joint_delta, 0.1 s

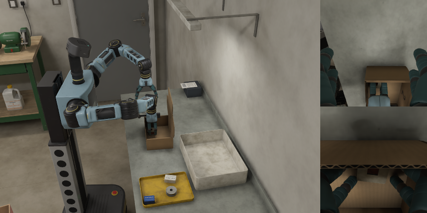R joints 97 2 -113 81 -79 69 160, 446 49 22, 0 0 -100, -10 100 0, 53, tips 18 -35 131, 19 35 131, -19 35 131, -19 -35 131. L joints 126 60 -118 119 -73 85 59, 412 231 170, 0 0 -100, 100 9 0, 112, tips 19 66 131, 19 -66 131, -19 -66 131, -19 67 131. Torso joints 700. Base. Camera 522 -1576 1222, -1 85 -53, 100 0 -2

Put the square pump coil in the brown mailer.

R506503505503504506499504t500497500i500503500m500503500r500497500 Lt500500500i500500500m500500500r500500500 B500500500
